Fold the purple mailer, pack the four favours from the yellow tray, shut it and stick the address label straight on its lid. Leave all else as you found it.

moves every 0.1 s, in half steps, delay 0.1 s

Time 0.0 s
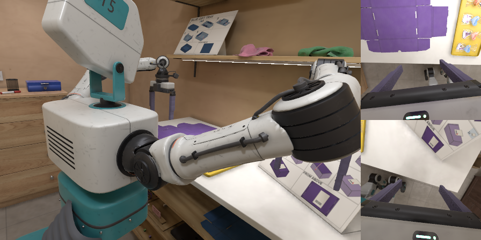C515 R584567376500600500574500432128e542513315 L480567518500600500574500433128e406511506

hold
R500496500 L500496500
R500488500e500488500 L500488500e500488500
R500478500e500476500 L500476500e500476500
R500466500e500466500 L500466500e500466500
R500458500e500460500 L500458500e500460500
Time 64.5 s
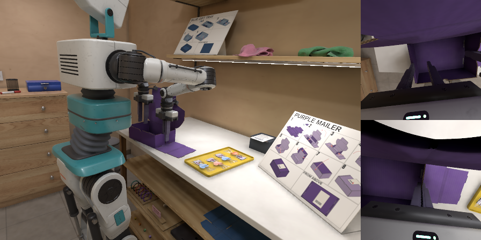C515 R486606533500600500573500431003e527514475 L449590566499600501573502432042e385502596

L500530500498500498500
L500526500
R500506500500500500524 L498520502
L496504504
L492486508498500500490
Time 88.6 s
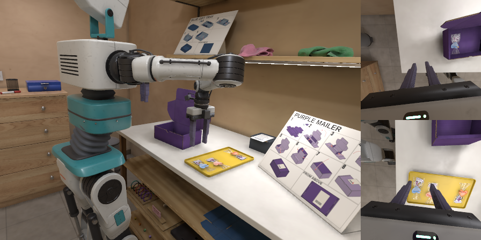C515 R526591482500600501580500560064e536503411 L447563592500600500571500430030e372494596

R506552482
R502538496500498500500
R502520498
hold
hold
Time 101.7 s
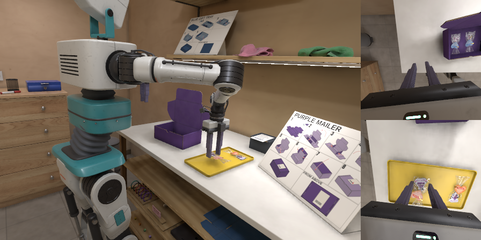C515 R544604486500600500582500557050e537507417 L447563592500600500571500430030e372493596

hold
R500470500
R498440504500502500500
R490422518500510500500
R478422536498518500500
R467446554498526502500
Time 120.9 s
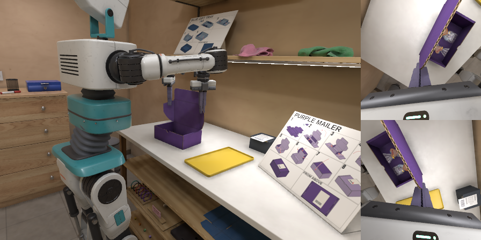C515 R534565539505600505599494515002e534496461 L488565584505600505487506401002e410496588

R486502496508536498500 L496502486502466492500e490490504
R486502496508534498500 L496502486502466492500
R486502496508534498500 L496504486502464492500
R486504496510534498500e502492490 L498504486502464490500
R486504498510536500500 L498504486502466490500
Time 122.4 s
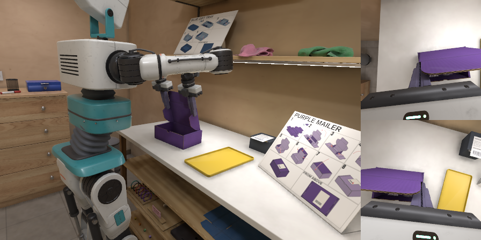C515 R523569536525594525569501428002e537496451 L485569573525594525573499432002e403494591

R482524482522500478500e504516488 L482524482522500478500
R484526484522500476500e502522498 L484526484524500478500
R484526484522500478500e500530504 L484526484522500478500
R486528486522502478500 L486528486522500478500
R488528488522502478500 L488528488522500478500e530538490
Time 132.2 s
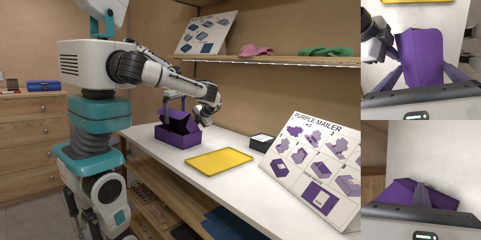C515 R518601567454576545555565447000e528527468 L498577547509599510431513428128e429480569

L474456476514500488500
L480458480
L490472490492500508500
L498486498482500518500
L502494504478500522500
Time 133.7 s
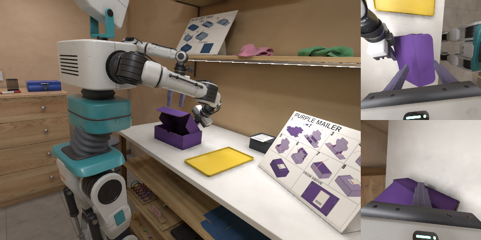C515 R518601567454576545555564447000e528528468 L496558545489599489432485428085e431481567

hold
hold
L500500498
hold
hold
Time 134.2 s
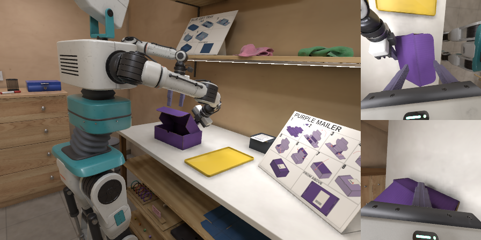C515 R518601567454576545555564447000e528528468 L496558546490599490432486428085e430480568

hold
L500500498
hold
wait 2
R504500500500502500500 L504522504494502506500
R506500500500504500500 L506544508490504510500
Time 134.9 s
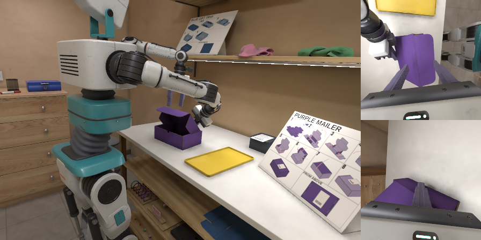C515 R518601567454576545555564447000e528528468 L497559545490599489432485428085e430480567

R504502498 L502546502
R498500496 L494534494500502500500
L488528490512502488500e484482514
L488526490520500480500e472460516
L490522490520500478500
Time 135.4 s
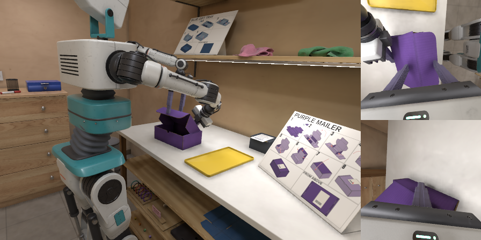C515 R518601566455576546554564446000e528527467 L496569545491599491430487430085e432486568

L494522494516500482500
L496520496514500484500
L496520498516500486500
L500524500516500486500
L506530504514500486500
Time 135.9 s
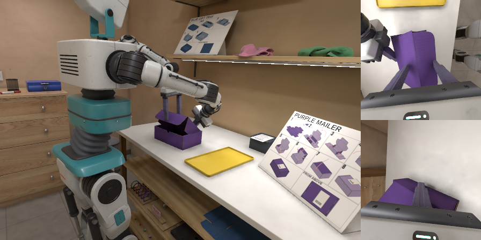C515 R518601566454576546554564446000e528527467 L494575543507599507430510430085e428478569

L510530510508500490500
L514526514502500498500
L516524518494500506500
L516524516490500510500e514534502
L512526512
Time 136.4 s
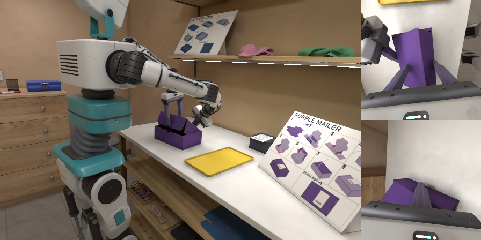C515 R518601566454576546554564446000e528527467 L497582546509599509430513430085e430481569

L506528506
L500530502504500496500
L496528498504500496511
L494524496494500506500
L492520494486500516514
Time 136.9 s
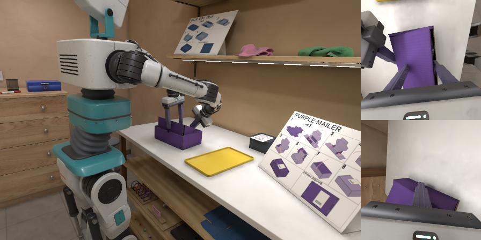C515 R518601566454576546554564446000e528527467 L498588547509599509430513430086e432485568

L492518492484500518500
L490518490484500516500
L490518490488500512500
L490518492492500508500
L494514494494500504500
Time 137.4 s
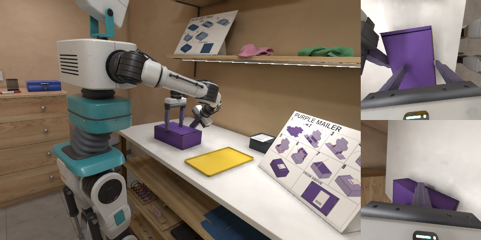C515 R518601566454576545554564446000e528527467 L496591545498600498429497429100e433493569

L494508494496500504500
hold
hold
L492480494502500500500e496476498
R504496498 L492456492504502496497e488454500
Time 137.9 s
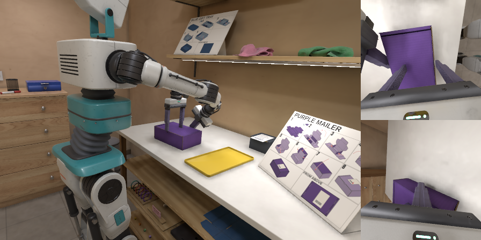C515 R518601566454576546554564446000e528527467 L496591545497600498429497429100e433494569

R518474490500502500500 L498458498504500496500
R536452482500500498500 L500480500502500498493
R554446475500496490500 L502492502
R560452467500492480510 L502492504498500500489
R556468467500488472507 L502492504
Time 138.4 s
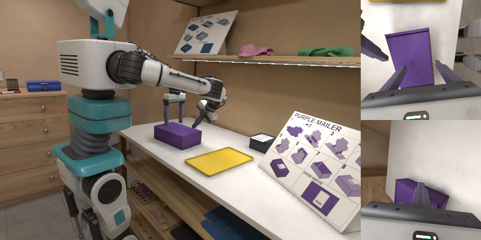C515 R527592562458579545558562447000e532523463 L496584545500600500429501430099e431487569

R548484469500484468500e514464474 L502492502500500500484
R546492471500484466500e512464472 L502490502
R546492473502486464505e514468474 L504488504500500502494
R546492473502486464500 L504488506
R546490473500484466505 L502490504500500500493
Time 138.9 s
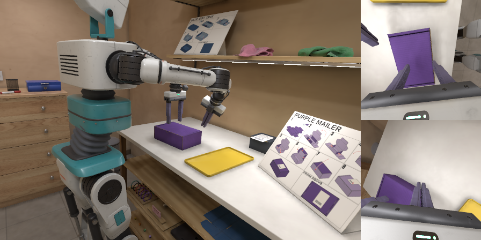C515 R541588553479588542581540457004e536513455 L496582546500600500429500430076e431486569

R544488473500484466500 L502488506
R544490473500486466506 L502488506500500500493
R546490473500486466500 L504486506
R546490473500484466500 L506486504500500500492
R544488473502484466500e504480468 L506486506
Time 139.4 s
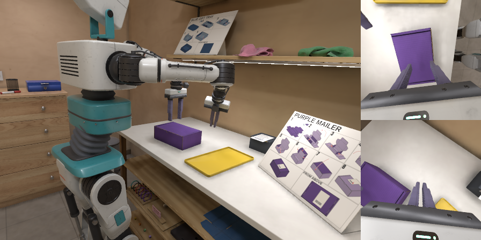C515 R553585546502591541595511470010e538507447 L497578547500600500429500429055e430485570

R544488473502486464504e504480468 L506486506500500500492
R546486473500486464500e502482468 L508488506
R546488473500484466500 L508488504500500500493
R544490475502484466500 L508488504
R544490475502486466504 L510486504500500500492
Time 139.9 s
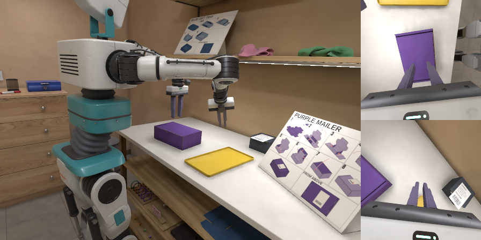C515 R566581538526586545597479485014e539503437 L499574549500600500429500429040e431484569

R544492475500486466500 L510488504
R544496475500486466500 L512490504500500500493
R544502475500486466500 L512490504
R544504475502484464503 L512490504500500500494
R542504475502484464500 L512492504
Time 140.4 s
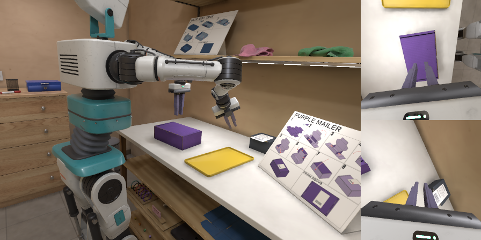C515 R578580531545574550586449497021e539504428 L502571550500600500429500429018e432484568

R542504473502486466500 L514492504500500500495
R542504475502486466500 L514494502
R542504477502486464504 L512494502502500500496
R542502477502486464500 L510494502
R542502475502484464500 L510494502
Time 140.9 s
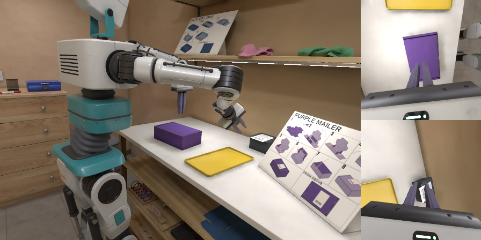C515 R589581524559555559564424507025e537511419 L506569551500600500429500429009e434485566

R542508475502484464500e490530476 L510496502
R540518474500486464504 L510496500500500500497
R538528476500486466500 L510496502
R536536476502486466500 L508498502500500500495
R530536480502486470500 L506498500
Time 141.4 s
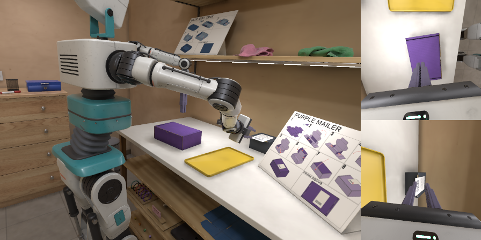C515 R600586517565534568535407513029e534520413 L508568551500600500429500429000e436486564

R522532484500490476500 L506496500
R514518490500494484500
R506508496
R502504500500498498500
hold
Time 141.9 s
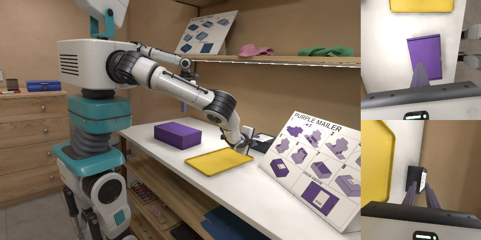C515 R605592514564524573520403515029e532530413 L509567551500600500429500430000e436486563

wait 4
L500500502
hold
hold
hold
R510502510
R520504522
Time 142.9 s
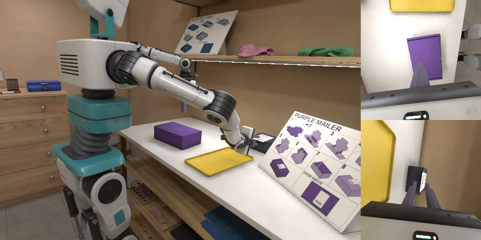C515 R605593514564524573520403515029e532530414 L509567552500600500429500430000e436486563

R520506524
R514506518
R508502510
R504500502
hold
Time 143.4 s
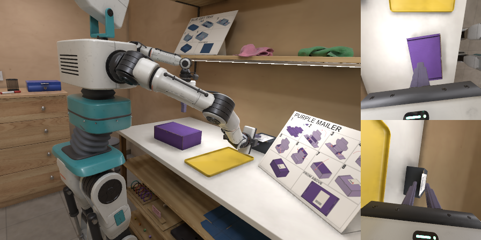C515 R609594519564524573519403515029e532533419 L509567552500600500429500429000e436486563

R498502500500500500471
hold
R500500500
hold
hold
hold
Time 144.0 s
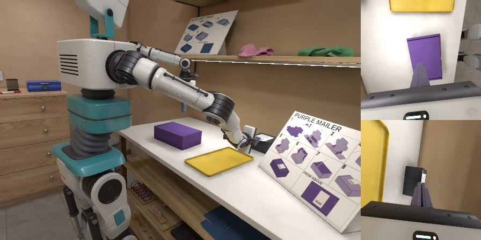C515 R609592519564523573518403514000e532533419 L509567552500600500429500430000e436486563

R498512498
R488496492
R478472484
R472436478
R476408482500500500500
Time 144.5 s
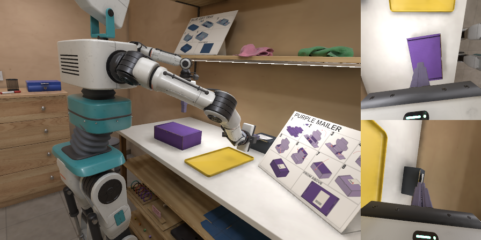C515 R606588517564524573519403515000e532530415 L509568552500600500429500430000e436486563

R468406492
R452416497502498498500
R428444507
R408476517502496496500
R402494523504496496500
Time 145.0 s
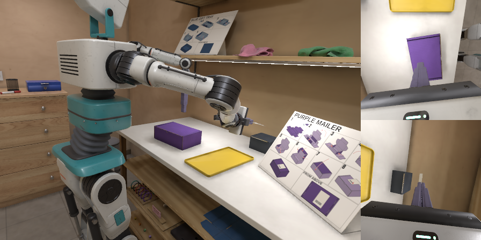C515 R592568516564523574518403514000e531518403 L509567552500600500429500430000e436486563

R400504525504496496500
R400506527504496496500e504514512
R400506525504496496500e506516520
R400504525504496496500e506522524
R398506525504496496500e504532530
